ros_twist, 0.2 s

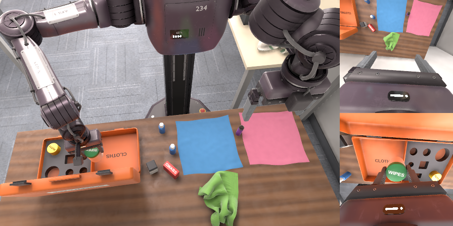R 430 -396 138, 0 0 -100, 15 -99 0, 53. L 537 117 493, 0 0 -100, 0 100 0, 110. Base. Camera 770 -135 939, -50 5 -86, 12 99 -2

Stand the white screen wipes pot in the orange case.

right_twist: {linear: {x: 0.026, y: -0.192, z: 0.000}, angular: {x: -0.04, y: -0.01, z: -0.14}}
right_gripper: {position: 0.051}
left_twist: {linear: {x: 0.000, y: 0.000, z: 0.000}, angular: {x: 0.00, y: 0.00, z: 0.00}}
left_gripper: {position: 0.110}
cmd_vel: {linear: {x: 0.000, y: 0.000}, angular: {z: 0.00}}
